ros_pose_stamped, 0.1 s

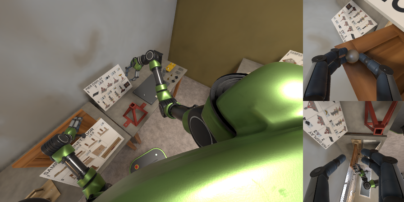R 676 -160 373, -1 63 -77, -91 -33 -27, 36, tips 0 -27 146, 12 26 146, -12 26 147. L 549 277 283, 84 -35 -42, -22 48 -85, 24, tips 0 20 145, 12 -22 147, -12 -19 147. Base. Camera 94 -33 960, 45 -25 -86, -48 -88 0
right_pose: {position: {x: 0.6756, y: -0.1602, z: 0.3725}, orientation: {x: -0.796, y: 0.504, z: 0.182, w: 0.282}}
right_gripper: {position: 0.0360}
right_thumb: {thumb_x: 0.0000, thumb_y: -0.0272, thumb_z: 0.1458}
right_index: {index_x: 0.0115, index_y: 0.0259, index_z: 0.1463}
right_middle: {middle_x: -0.0115, middle_y: 0.0259, middle_z: 0.1467}
left_pose: {position: {x: 0.5494, y: 0.2767, z: 0.2832}, orientation: {x: -0.331, y: 0.775, z: -0.388, w: 0.374}}
left_gripper: {position: 0.0236}
left_thumb: {thumb_x: 0.0000, thumb_y: 0.0199, thumb_z: 0.1455}
left_index: {index_x: 0.0115, index_y: -0.0223, index_z: 0.1465}
left_middle: {middle_x: -0.0115, middle_y: -0.0192, middle_z: 0.1467}
base: {forward: 0.0000, left: 0.0000, turn_left: 0.000}

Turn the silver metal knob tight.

right_pose: {position: {x: 0.6755, y: -0.1602, z: 0.3725}, orientation: {x: -0.796, y: 0.504, z: 0.182, w: 0.282}}
right_gripper: {position: 0.0357}
right_thumb: {thumb_x: 0.0000, thumb_y: -0.0272, thumb_z: 0.1459}
right_index: {index_x: 0.0115, index_y: 0.0264, index_z: 0.1462}
right_middle: {middle_x: -0.0115, middle_y: 0.0264, middle_z: 0.1466}
left_pose: {position: {x: 0.5504, y: 0.2768, z: 0.2837}, orientation: {x: -0.326, y: 0.786, z: -0.368, w: 0.375}}
left_gripper: {position: 0.0076}
left_thumb: {thumb_x: 0.0000, thumb_y: 0.0107, thumb_z: 0.1423}
left_index: {index_x: 0.0115, index_y: -0.0145, index_z: 0.1450}
left_middle: {middle_x: -0.0115, middle_y: -0.0117, middle_z: 0.1442}
base: {forward: 0.0000, left: 0.0002, turn_left: 0.000}
